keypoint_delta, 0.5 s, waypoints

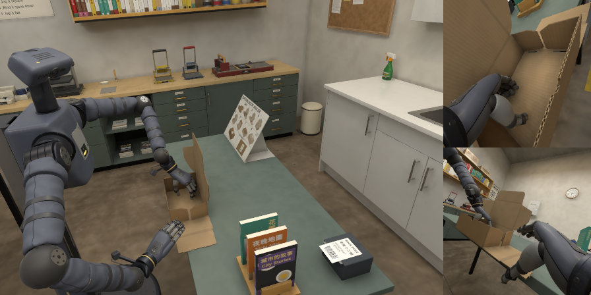R -249 803 809, 22 58 79, 48 -77 43, 96, tips 15 -12 123, 21 105 125, 4 106 125, -13 107 121, -28 105 102. L -232 847 1120, 0 100 0, -93 0 37, 56, tips 15 -13 124, 21 -88 125, 4 -80 124, -12 -82 122, -28 -84 109. Base. Camera 1664, -3 47 88, 100 6 0

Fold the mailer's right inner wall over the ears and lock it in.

R455591471582467524539430482t500500500i500502500m500500500r500500500l500500500 L498514503499498500491501504t500499501i500504500m500500501r500500500 B500500500
